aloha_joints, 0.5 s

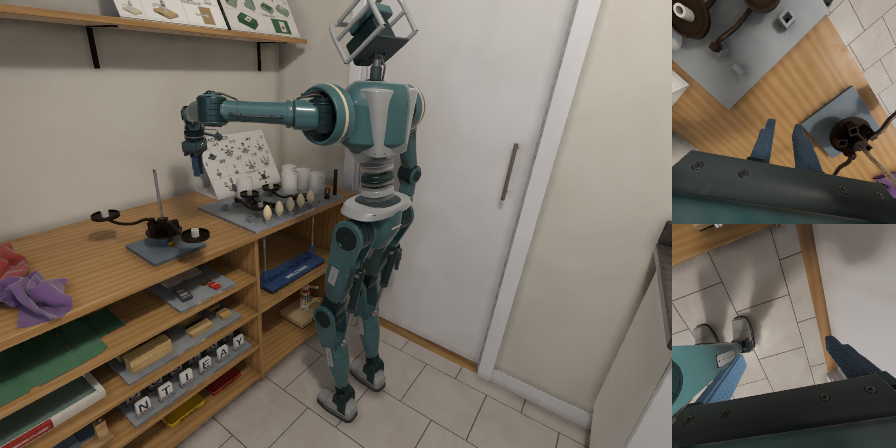R joints 1 27 -83 35 -156 10 60, 83 -329 482, 0 0 -100, 0 -100 0, 110. L joints 93 53 -104 74 -85 80 61, 536 381 1021, 0 -1 -100, -65 76 -1, 25. Torso joints 499. Base. Camera -727 1039 1421, 60 -69 -41, -74 -67 5
[1.627, 0.929, -1.810, 1.295, -1.481, 1.389, 1.059, 0.23, 0.020, 0.469, -1.457, 0.614, -2.720, 0.166, 1.048, 1.00, 0.499, 0.000, 0.000, 0.000]

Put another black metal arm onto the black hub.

[1.615, 0.904, -1.808, 1.335, -1.492, 1.376, 1.089, 0.23, 0.020, 0.469, -1.457, 0.614, -2.719, 0.166, 1.048, 1.00, 0.499, 0.000, 0.000, 0.000]
